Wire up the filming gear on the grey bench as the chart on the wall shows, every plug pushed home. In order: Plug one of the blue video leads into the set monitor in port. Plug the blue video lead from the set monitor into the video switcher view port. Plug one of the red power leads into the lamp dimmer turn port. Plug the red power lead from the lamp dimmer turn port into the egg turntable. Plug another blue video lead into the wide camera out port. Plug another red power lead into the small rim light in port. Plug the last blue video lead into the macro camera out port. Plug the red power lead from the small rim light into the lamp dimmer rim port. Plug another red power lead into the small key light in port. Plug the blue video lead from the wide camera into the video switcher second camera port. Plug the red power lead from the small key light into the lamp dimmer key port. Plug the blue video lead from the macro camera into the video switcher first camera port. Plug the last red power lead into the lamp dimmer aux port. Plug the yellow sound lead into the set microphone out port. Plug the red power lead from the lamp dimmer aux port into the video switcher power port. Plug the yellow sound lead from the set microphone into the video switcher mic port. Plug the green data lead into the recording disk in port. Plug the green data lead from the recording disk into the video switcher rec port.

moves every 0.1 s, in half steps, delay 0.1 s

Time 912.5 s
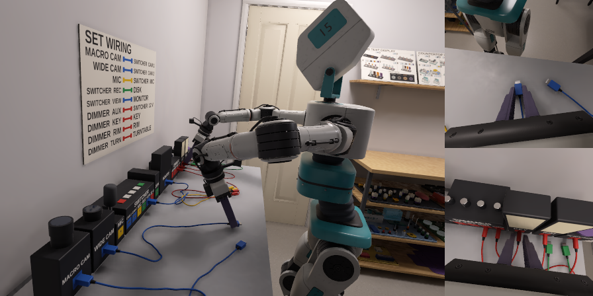C513 R463600584457590505513500599022e563530603 L521608449541591509522500402019e534523384

R548478431498546494500 L462466499500444500500
R547490424498552494500e474474462 L455486497500434497500
R547492421498554494500e468478451 L452496497500432500500e530498479
R550494421498554494500 L451498496500432500500
R550494421496554496500 L451496496500432500500
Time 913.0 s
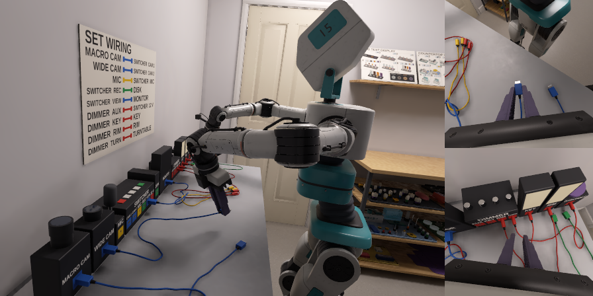C513 R476593565466592521553500585022e559523597 L511599448531591529568500427019e542523377

R547494421496552496500 L451498496500432500500
R548496418496552496500 L449498494499432501500
R549506422496544496500 L450498491500432500500
R544518429496532498500e481506448 L450498491501432501500
R535526443499520499500 L450498491500432500500
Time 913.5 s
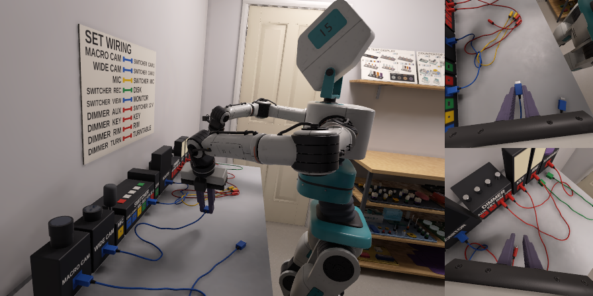C513 R490592543482594530586500551022e551523580 L497598447508591542599500483019e550525372

R522526462499508499500 L448496490500432500500
R511518482 L450498488500432500500
L450498488500432500500
R501502499 L450498486500430500500
L451498484500430500500
